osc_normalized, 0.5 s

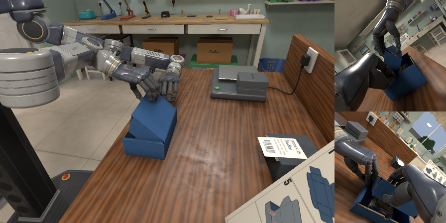R 528 33 130, 32 -4 -94, 94 -14 33, 35, tips 15 22 125, 21 72 126, 4 72 125, -13 71 122, -28 73 110. L 567 86 76, -9 -67 -73, 11 72 -68, 0, tips 14 -39 124, 21 -47 124, 5 -51 125, -13 -51 122, -26 -52 107. Base. Camera 649 -550 448, -9 84 -54, 100 7 -4

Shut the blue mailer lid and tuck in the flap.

[-0.043, 0.005, -0.063, -0.019, -0.131, 0.002, 0.58, 0.005, 0.011, -0.008, 0.001, -0.005, -0.003, 0.000, -0.006, 0.000, 0.000, 0.000, 0.000, -0.001, -0.006, 0.001, 0.000, 0.000, 0.000, 0.000, 0.000, 0.000, 0.99, 0.000, 0.000, 0.000, 0.000, 0.000, 0.000, 0.000, 0.000, 0.000, 0.000, 0.000, 0.000, 0.000, 0.000, 0.000, 0.000, 0.000, 0.000]
